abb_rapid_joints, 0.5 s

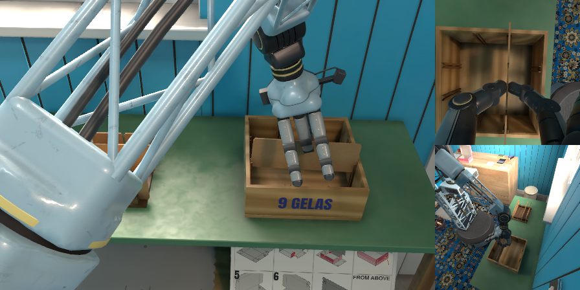R joints 48 52 30 96 -62 46 -157, 690 -407 153, -1 -32 -95, -100 6 -1, 0, tips 0 -12 175, 30 126 156, 0 9 176, -30 126 156. Torso joints 549. Camera -69 -206 773, 77 -1 -64, -1 -100 0
MoveAbsJ [47.7,52.0,30.1,95.7,-62.4,46.1,-157.4], vmax, fine, tool0;
g_MoveTo 0.0;
Set_thumb [0.0,-12.0,174.8];
Set_index [30.3,126.1,155.7];
Set_middle [0.0,9.1,175.6];
Set_ring [-30.3,126.1,155.7];
Set_torso [549.0];

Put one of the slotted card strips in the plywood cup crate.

MoveAbsJ [44.5,55.2,26.2,95.6,-66.8,43.1,-152.0], vmax, fine, tool0;
Set_thumb [0.0,-7.6,174.9];
Set_index [30.3,127.4,154.0];
Set_middle [0.0,-3.9,169.6];
Set_ring [-30.3,127.4,154.0];
